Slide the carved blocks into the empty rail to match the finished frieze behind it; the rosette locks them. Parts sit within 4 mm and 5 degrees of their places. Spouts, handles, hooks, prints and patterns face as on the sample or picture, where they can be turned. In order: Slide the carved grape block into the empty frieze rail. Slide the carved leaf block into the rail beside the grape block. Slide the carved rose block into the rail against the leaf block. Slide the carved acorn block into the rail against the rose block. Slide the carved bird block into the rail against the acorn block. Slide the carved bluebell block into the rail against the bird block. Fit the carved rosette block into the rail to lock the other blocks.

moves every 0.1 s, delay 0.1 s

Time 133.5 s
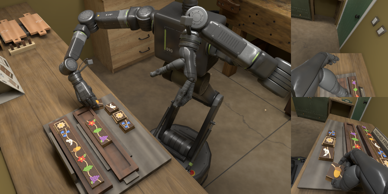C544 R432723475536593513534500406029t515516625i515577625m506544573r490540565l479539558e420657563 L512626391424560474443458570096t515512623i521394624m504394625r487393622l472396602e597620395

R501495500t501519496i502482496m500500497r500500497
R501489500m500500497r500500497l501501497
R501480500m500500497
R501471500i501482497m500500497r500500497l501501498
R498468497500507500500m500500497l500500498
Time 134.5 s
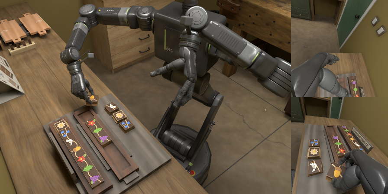C544 R428709468537593498493500400028t515517624i515577625m506545563r491541557l479541552e421651569 L512626391424560474443458570096t515512623i521394624m504394625r487393622l472396602e597620395

R492500482500536500500
R492501482499534500500r500502499l500501500
R493502483499534500500e498509491
R493502484499532500500
R493503485499529500500
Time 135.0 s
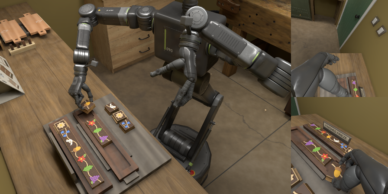C544 R424710459530593477440500420029t515517624i515577625m506545563r490543556l478542551e420651568 L512626391424560474443458570096t515512623i521394624m504394625r487393622l472396602e597620395

R494504488499522501500
R497506492500516501500
R498504496500509500500
hold
hold
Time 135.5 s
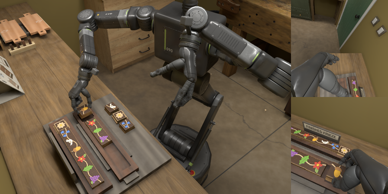C544 R421712454522592469419499441029t515517624i515577625m506545563r490543556l478542551e419656562 L512626390424560474443458570096t515512623i521394624m504394625r487393622l472396602e597620395

hold
R502504500
R502509500
R502512500
R500512500
R501511500
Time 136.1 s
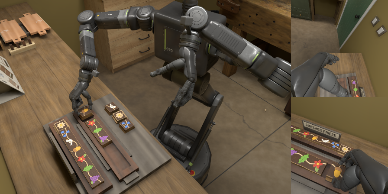C544 R421715454522592469419499441029t515517624i515577625m506545563r490543556l478542551e419657561 L512626391424560474443458570096t515512623i521394624m504394625r487393622l472396602e597620395

R501508500
R501504499t500518497
R501503499
R502501498
R504500496
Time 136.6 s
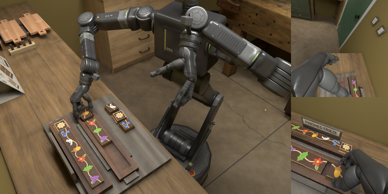C544 R421719454522592469419499441029t514517624i515576625m506545563r490543556l478542551e419659560 L512626391424560474443458570096t515512623i521394624m504394625r487393622l472396602e597620395

R508500491
R512500485
R516500480
R518500477
R519500476e498505473
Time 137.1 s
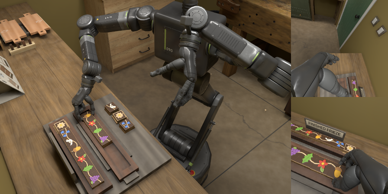C544 R425719449522592469419499441029t514517624i515577625m506545563r490543556l478542551e419661555 L512626391424560474443458570096t515512623i521394624m504394625r487393622l472396602e597620395

R518500477
R514500483
R509500489
hold
hold
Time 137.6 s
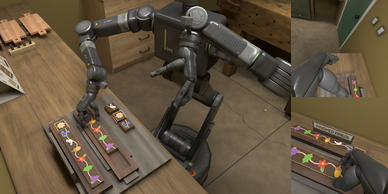C544 R432719440522592469419499441029t514517624i515577625m506545563r490543556l478542551e418663545 L512626390424560474443458570096t515512623i521394624m504394625r487393622l472396602e597620395

hold
Rt502513498i502486498
R501497500500499500500t501504500i501495500
R501489500t500499500i500501500
R501480501500497500500t500499500i500501500
R503478505500486500500t500498500i500502500
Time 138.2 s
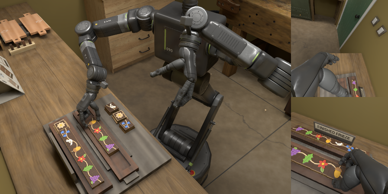C544 R432717439523592469420500440030t514516624i515577626m506545563r490543556l478542551e418663544 L512626390424560474443458570096t515512623i521394624m504394625r487393622l472396602e597620395

R505483509501473500500t500494500i500506500m500499504r500499502l500499501
R507489511500465500500t501489500i500510500m500499506r500498506l501498505
R507493511500463500500t501486500i500513500r500498504l500499503e498479510
R506496510500464500500m500500506r500497504l501498505e498482505
R506497509500464501500m500500506r500498504l500499504
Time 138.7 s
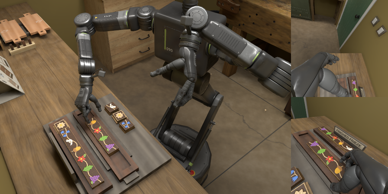C544 R436711444535593486461500408050t515503625i515591626m506544569r490541561l478540555e417653550 L512626391424560474443458570096t515512623i521394624m504394625r487393622l472396602e597620395

R507498509499463501500
R509498510499462500500
R510498511500460500500r500500502l501500502
R512499511500458500500
R512499511499457500500r500501501
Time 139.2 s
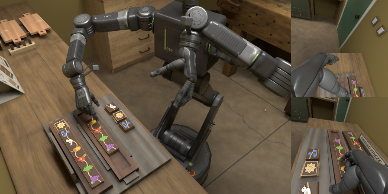C544 R439711449536593506516500401053t515500624i515593626m506544574r490539565l479539559e417655547 L512626391424560474443458570096t515512623i521394624m504394625r487393622l472396602e597620395

R512500511499456500500r500501501e502507468
R511500512500457501500e502502465
R512500512500457501500
R512501513500458501500
R512501512499458500500
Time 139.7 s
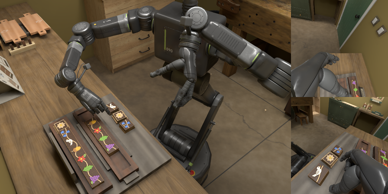C544 R444712456521593529581500442053t515500624i515593626m506544574r490540566l479539560e418658529 L512626390424560474443458570096t515512623i521394624m504394625r487393622l472396602e597620395

R512501513500457500500e508499466
R512502514500458500500e508495467
R512501514500458501500e508493470
R511502514499458500500e508496474
R511503514500458500500e509499475
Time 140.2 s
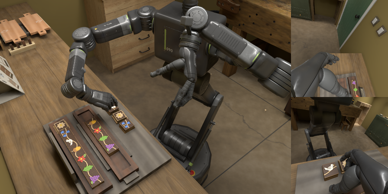C544 R448713462500594535600500502053t515500624i515593626m506544574r490540566l479539560e421657517 L512626390424560474443458570096t515512623i521394624m504394625r487393622l472396602e597620395

R511504514500460500500e508497479
R510504512500465500500e506489483
R508506510500474500500e504489488
R505506507500483500500e503492491
R502504504500492500500e502497495
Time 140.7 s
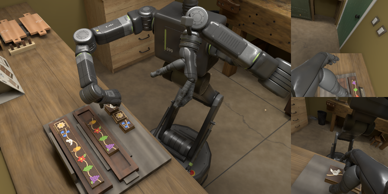C544 R452715467481594529583500556053t515500624i515593626m506544574r490540566l479539560e425654508 L512626390424560474443458570096t515512623i521394624m504394625r487393622l472396602e597620395

R500501502
hold
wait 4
R500499502
hold
hold
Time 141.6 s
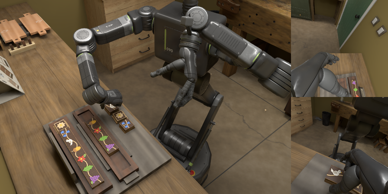C544 R452716467480594528581500559053t515500624i515593626m506544574r490540566l479539560e425653507 L512626390424560474443458570096t515512623i521394624m504394625r487393622l472396602e597620395

hold
R500507500t500503500i500498500
R500513500t500509500i500492500
R500516500t500502500i500499500
R500513500t500507500i500494500m500499499r500500499l500500498
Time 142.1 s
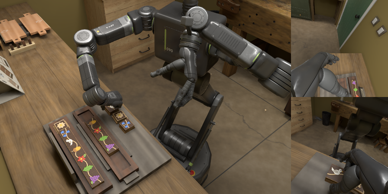C544 R452720467480594528581500559046t515505625i515588626m506544574r490540566l479539560e425655507 L512626390424560474443458570096t515512623i521394624m504394625r487393622l472396602e597620395

R501509501t500502500i500499500m500500501r499500500l500500499
R501504501t500504500i500497500
R500501501t500503500i500497500m500500501r500500501l500500501
R500500501t500504500i500496500m500500499r501500500
Rt500500499i500500499m500499500
